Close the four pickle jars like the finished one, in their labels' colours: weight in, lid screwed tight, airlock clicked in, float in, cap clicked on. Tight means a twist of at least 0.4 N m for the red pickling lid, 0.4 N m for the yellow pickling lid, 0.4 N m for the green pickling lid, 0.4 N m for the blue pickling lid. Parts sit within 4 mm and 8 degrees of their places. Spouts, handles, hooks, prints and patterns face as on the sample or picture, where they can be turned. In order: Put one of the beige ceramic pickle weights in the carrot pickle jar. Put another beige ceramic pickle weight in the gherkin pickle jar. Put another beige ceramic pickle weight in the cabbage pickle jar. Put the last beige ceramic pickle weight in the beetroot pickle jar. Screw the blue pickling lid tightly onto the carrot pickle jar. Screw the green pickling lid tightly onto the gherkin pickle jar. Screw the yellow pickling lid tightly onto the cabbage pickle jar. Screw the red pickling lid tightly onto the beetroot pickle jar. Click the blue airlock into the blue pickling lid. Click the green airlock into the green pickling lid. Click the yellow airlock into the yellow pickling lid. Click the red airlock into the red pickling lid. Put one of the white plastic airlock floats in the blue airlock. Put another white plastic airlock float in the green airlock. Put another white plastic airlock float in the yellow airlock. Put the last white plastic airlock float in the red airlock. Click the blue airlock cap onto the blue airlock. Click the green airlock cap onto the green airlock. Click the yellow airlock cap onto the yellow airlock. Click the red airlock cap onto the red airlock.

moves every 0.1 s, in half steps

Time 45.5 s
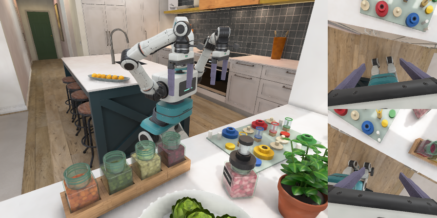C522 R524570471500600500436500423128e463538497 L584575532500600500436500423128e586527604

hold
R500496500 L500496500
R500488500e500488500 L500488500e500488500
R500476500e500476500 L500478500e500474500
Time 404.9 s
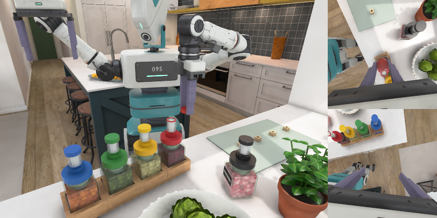C522 R413525421500600500402500482128e384493480 L524567408500600500531500405039e579519455

hold
hold
L500500500
hold
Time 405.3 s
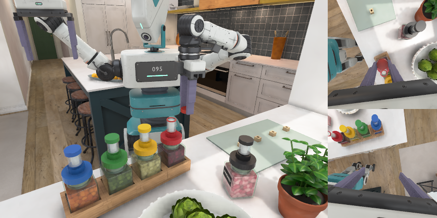C522 R413525421500600500402500482128e384493480 L524567407500600500531500405039e579519455

L486500495
L464500491496500499500
L446504485491500496500
L438508483491500496500e450488490
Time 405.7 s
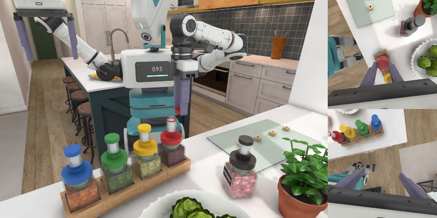C522 R413525421500600500402500482128e384493480 L517567406501600497531497405039e574519453

L451516486491500498500
L475524492491500498500
L495522497494500500500
L502514499
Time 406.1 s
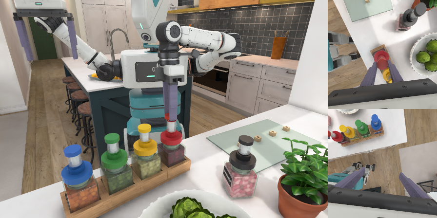C522 R413525421500600500402500482128e384493480 L511572404503600491531490405039e569518452

L501506498
L501502496
L501502496
L501504498504500501500
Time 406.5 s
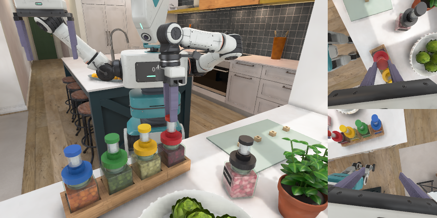C522 R413525421500600500402500482128e384493480 L511572403503600491531491405039e569519452

L499504498509500502500
L499506498514500505500
L500506500512500505500
hold
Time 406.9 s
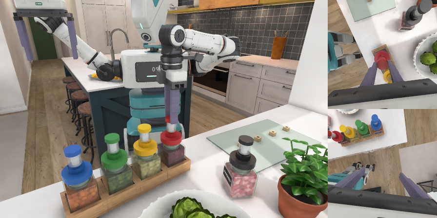C522 R413525421500600500402500482128e384493480 L511574403500600500531500405039e567521450

hold
hold
hold
L499506498
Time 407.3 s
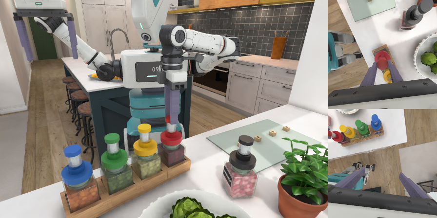C522 R413525421500600500402500482128e384493480 L511574403500600500531500405039e568521450

L499512498
L499514498
L499520498
L499526498
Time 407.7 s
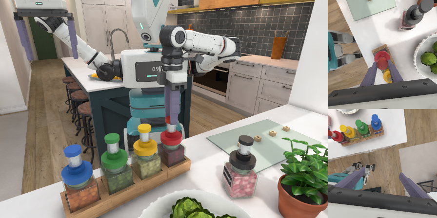C522 R413525421500600500402500482128e384493480 L511574403500600499531499405039e568522450

L499530498
L499530498
hold
hold
L499516498
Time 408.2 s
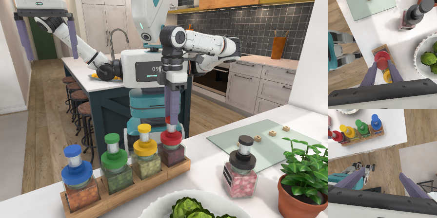C522 R413525421500600500402500482128e384493480 L511575403500600499531499405039e568522450

L499504498502500499514
L499502498
hold
hold
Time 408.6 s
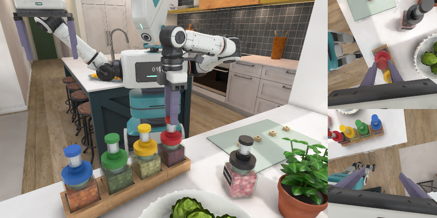C522 R413525421500600500402500482128e384493480 L511574403500600500531500405039e568522450

hold
hold
L499494502500500500521
L499468504
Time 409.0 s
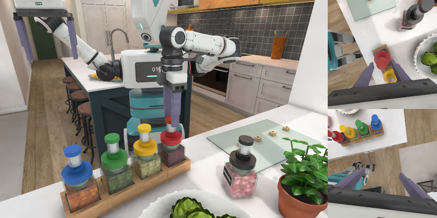C522 R413525421500600500402500482128e384493480 L511574403500600500531500405074e568522450

L498436507500500500540
L496416524500500500540
L492408539500500500532e489440530
L492416541e486434535
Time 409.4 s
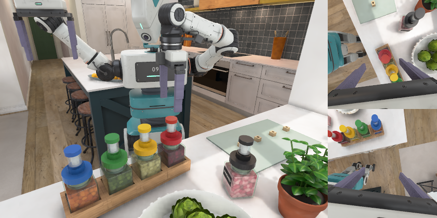C522 R413525420500600500402500482128e384493480 L510560407500600500531500405125e565512454

L493432535e486444533
L497464519e491468521
L500490506
hold
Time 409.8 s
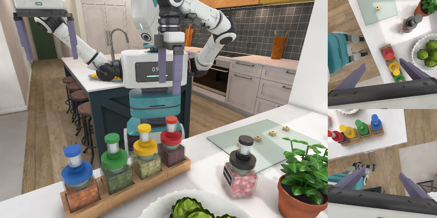C522 R413525421500600500402500482128e384493480 L509548413500600500531500405128e564505459

hold
hold
hold
hold
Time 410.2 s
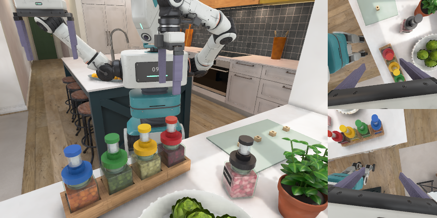C522 R413525421500600500402500482128e384493480 L509548413500600500531500405128e564505459

hold
L500500500
hold
hold
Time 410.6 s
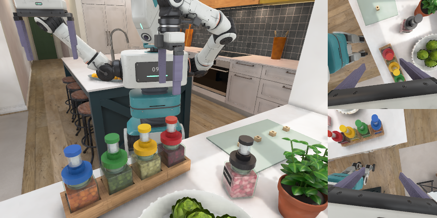C522 R413525421500600500402500482128e384493480 L509548413500600500531500405128e564505459

done
